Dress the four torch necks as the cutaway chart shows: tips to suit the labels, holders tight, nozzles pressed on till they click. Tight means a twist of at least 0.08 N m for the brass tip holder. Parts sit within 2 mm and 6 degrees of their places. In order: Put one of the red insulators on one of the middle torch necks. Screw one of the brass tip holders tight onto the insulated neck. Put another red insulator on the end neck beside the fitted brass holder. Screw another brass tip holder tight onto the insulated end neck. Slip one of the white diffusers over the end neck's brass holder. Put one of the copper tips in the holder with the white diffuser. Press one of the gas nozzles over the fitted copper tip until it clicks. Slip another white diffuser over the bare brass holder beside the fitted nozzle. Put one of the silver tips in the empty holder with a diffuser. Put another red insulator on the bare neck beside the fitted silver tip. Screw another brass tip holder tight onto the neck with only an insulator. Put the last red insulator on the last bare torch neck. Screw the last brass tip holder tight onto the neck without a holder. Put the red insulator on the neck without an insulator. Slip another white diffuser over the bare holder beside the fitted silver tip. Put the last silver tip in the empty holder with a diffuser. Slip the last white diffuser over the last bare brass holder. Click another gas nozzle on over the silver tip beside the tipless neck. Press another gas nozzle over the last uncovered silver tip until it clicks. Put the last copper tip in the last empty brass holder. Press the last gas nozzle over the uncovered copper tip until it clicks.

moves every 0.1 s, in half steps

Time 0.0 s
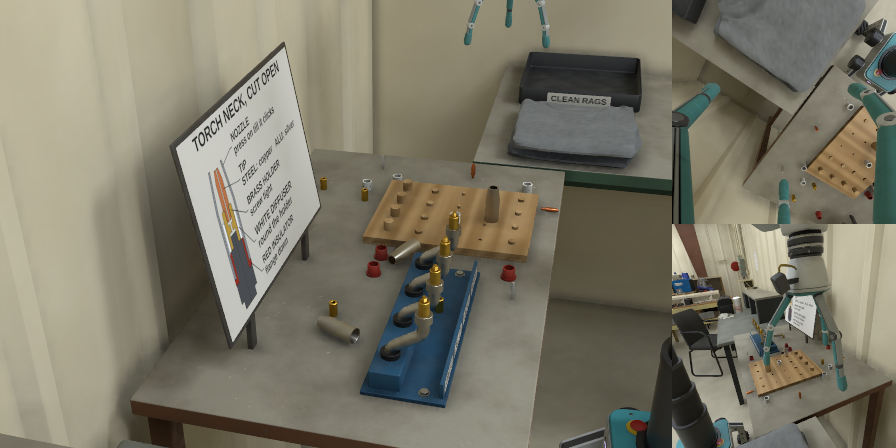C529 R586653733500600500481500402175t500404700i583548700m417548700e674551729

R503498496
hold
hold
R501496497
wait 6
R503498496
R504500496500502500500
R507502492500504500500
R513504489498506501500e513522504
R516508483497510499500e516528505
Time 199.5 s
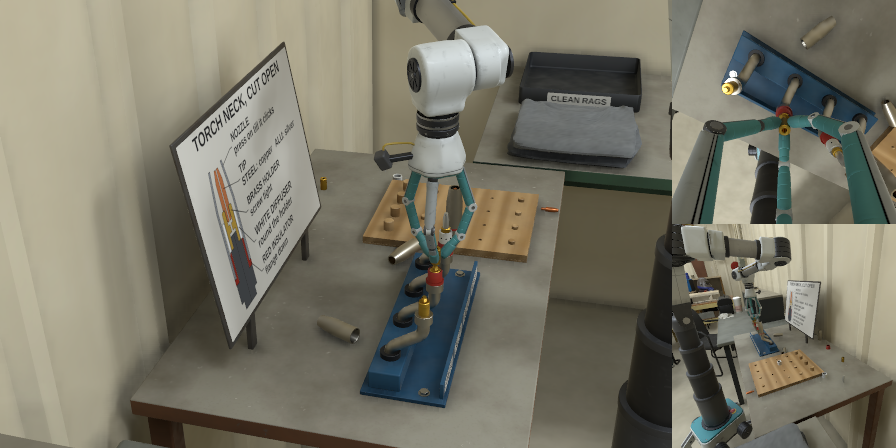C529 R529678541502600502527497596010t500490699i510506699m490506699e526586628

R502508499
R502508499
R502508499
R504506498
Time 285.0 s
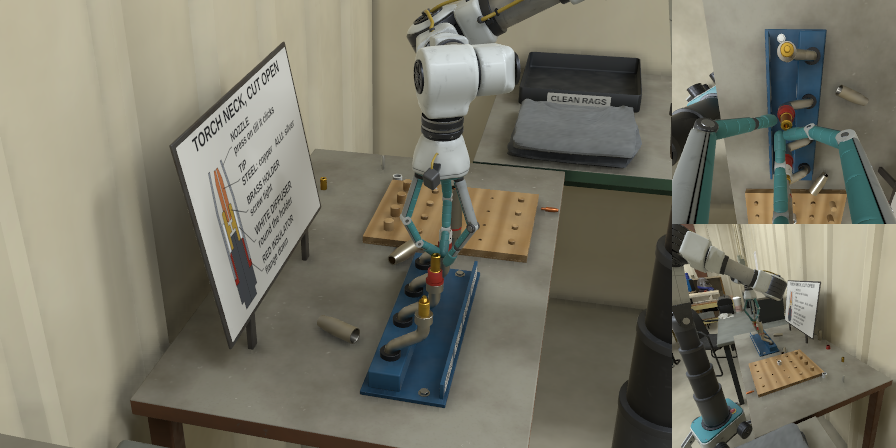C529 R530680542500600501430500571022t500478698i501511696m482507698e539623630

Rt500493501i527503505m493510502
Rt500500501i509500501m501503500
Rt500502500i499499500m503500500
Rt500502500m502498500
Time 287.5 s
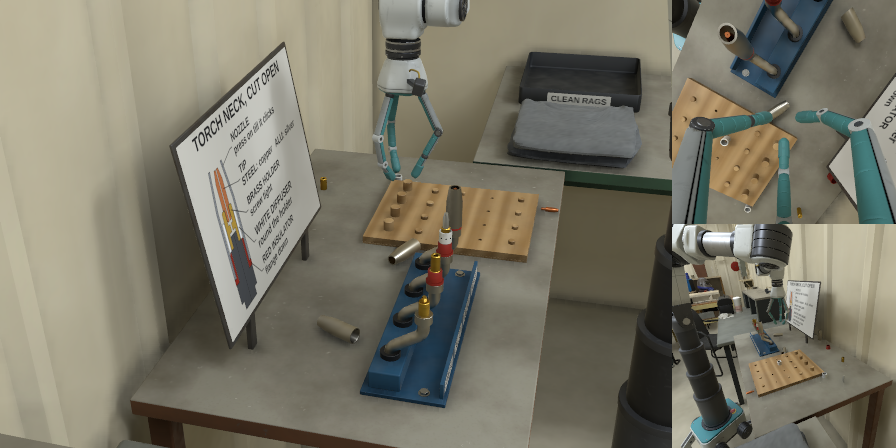C529 R519675608499599490403501523035t500476699i521512700m479512699e574590686

R481526646494466505500
R482526648494466505500
R482524648495466507500
R480526644495466507500
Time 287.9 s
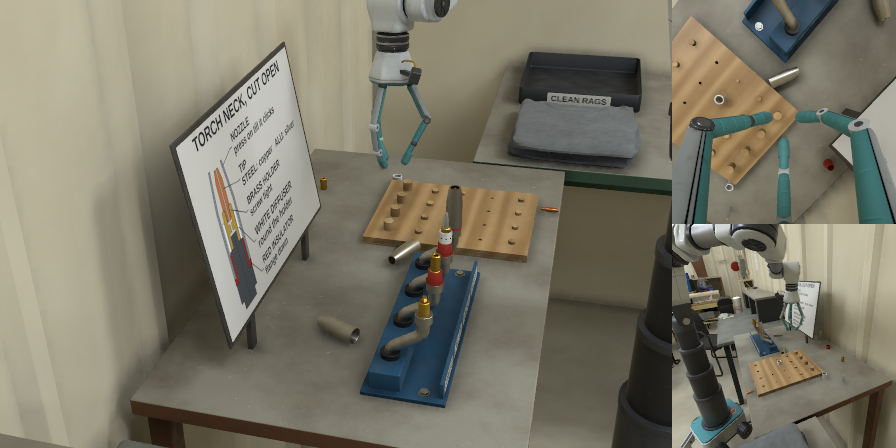C529 R516679631498599485400499504035t500476699i521512700m479512699e586579693

R474528640495466507500
R461534632495466507500
R435544611495466507500
R411552585496466509500
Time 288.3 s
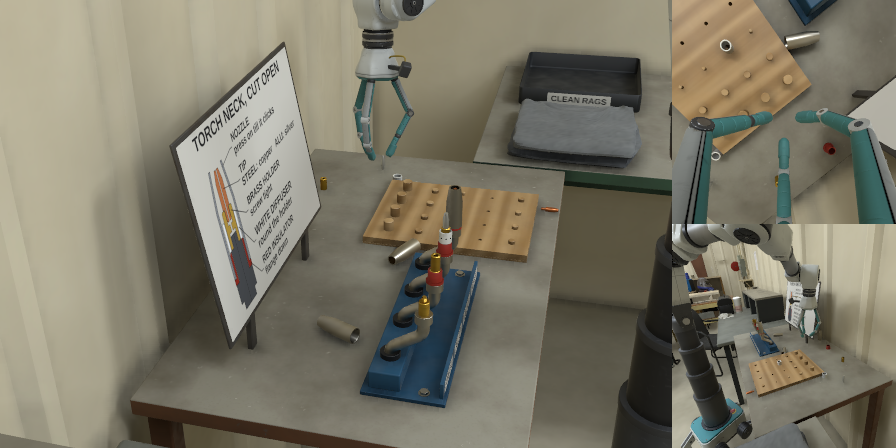C529 R509685651498598481401495486035t500476699i521512700m479512699e590575694

R391560555496466509500
R380562529496464509500
R373564510496466509500e400592443
R374564498496466509500
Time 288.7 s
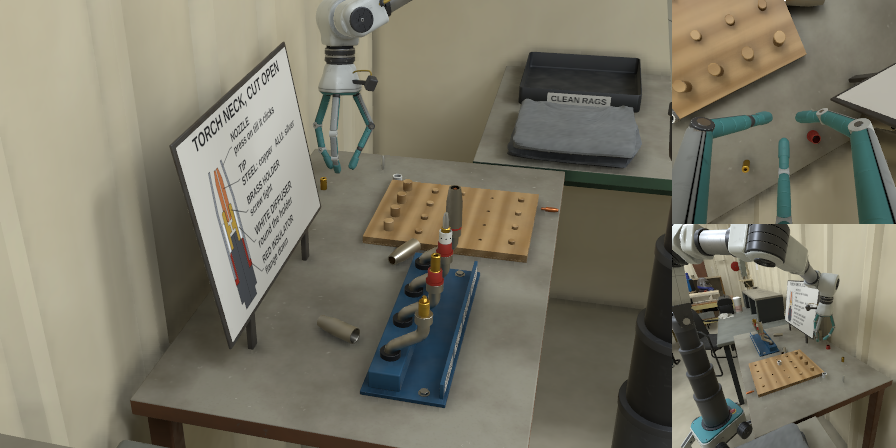C529 R490696657498597477406491468035t500476699i521512700m479512699e578588689

R380564493496468511500
R398564488498472510500
R428558487499482507500
R457548486
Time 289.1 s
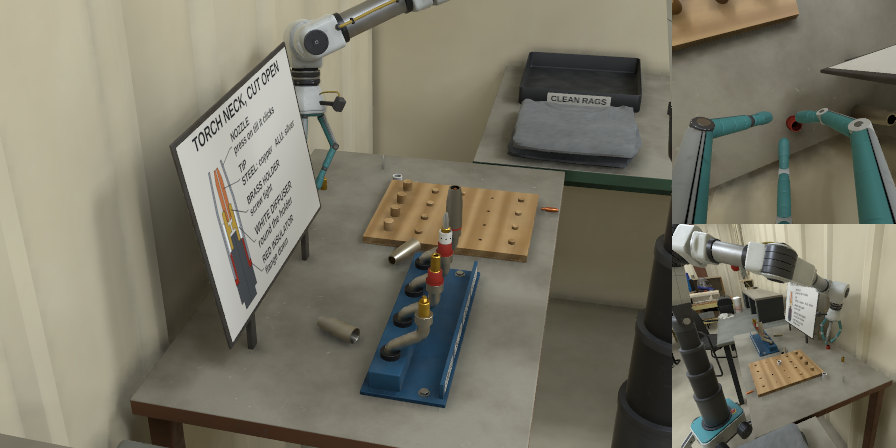C529 R474706655498597475412486455035t500476699i521512700m479512699e563600677

R481530489
hold
hold
hold
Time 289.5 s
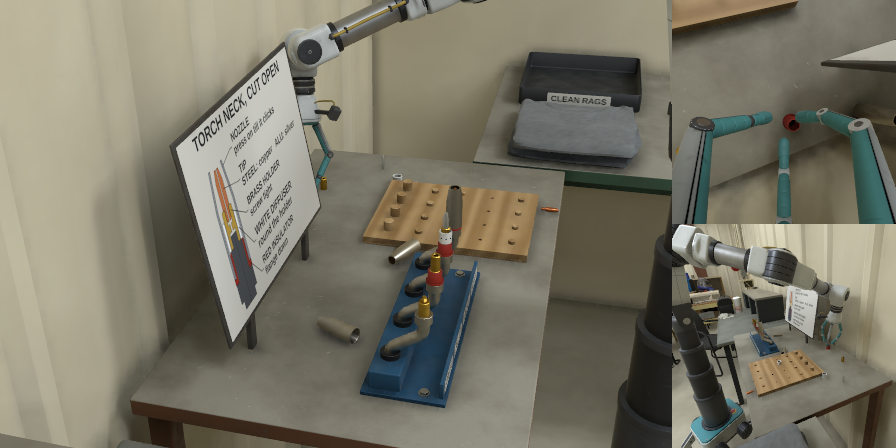C529 R472709654497597475412486455035t500476699i521512700m479512699e561603674

hold
R492520488
R482540482t500502500i498499500m502499500
R475552477t500504499i494496498m505497499
R474548479t500501500i499499500m501499500
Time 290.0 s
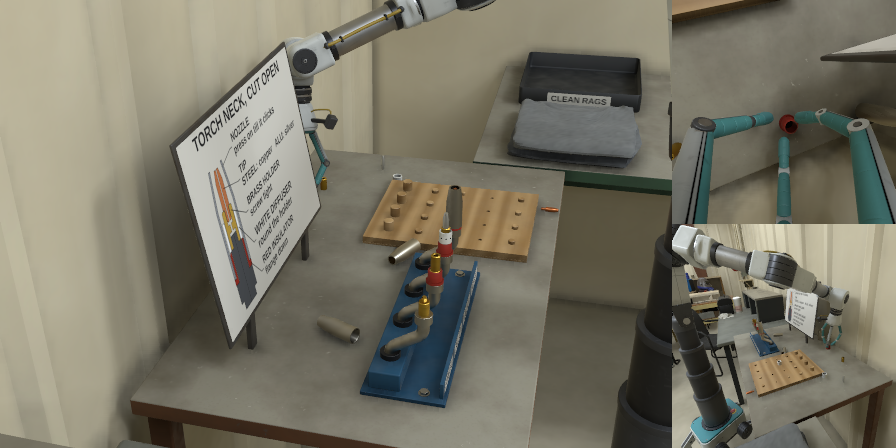C529 R469714652497597475412486455030t500478699i518510699m481511699e557607670

R484530486
R494514492
hold
Rt500503500i497499500m502499500
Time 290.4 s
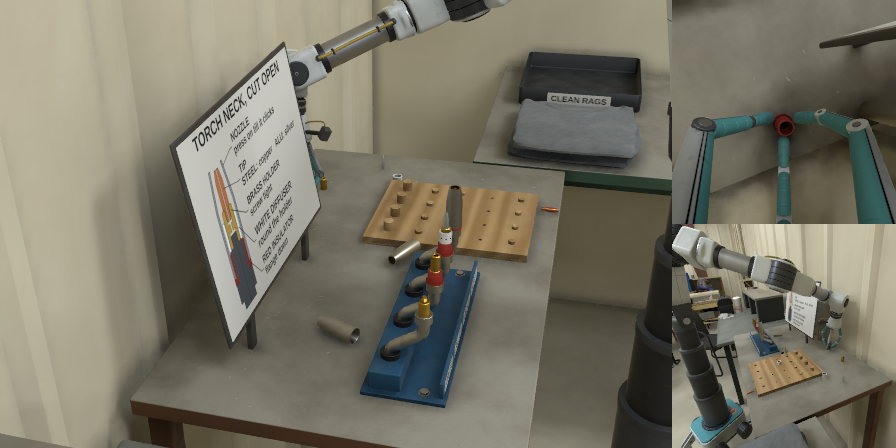C529 R467718651497597475412486455031t500478699i519511700m481511699e555610666

Rt500505500i495497500m504498500
Rt500505500m504498500
Rt500505500i495497500m504498500
Rt500505500i495497500m504498500
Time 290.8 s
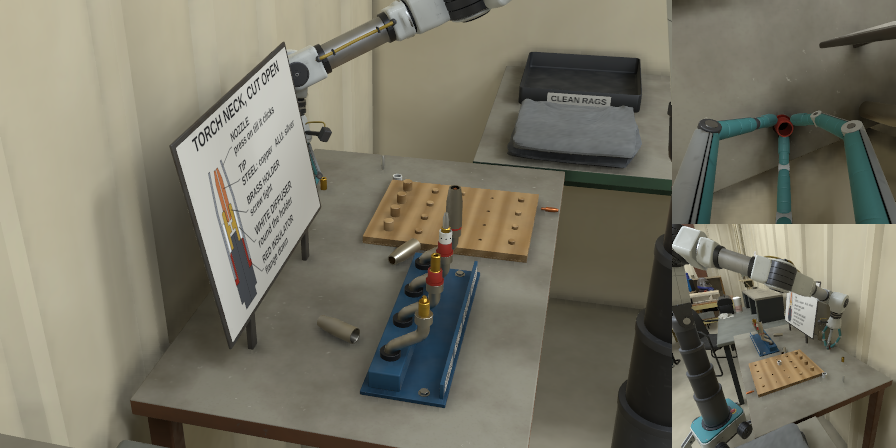C529 R467718651497597476412486455019t500484700i513508700m485509700e555610666

Rt500501500i498499500m501499500
Rt500504498i493496497m506496497
Rt500508496i488493494m512493495
R504494498t500511496i486492494m514492495
R512482501
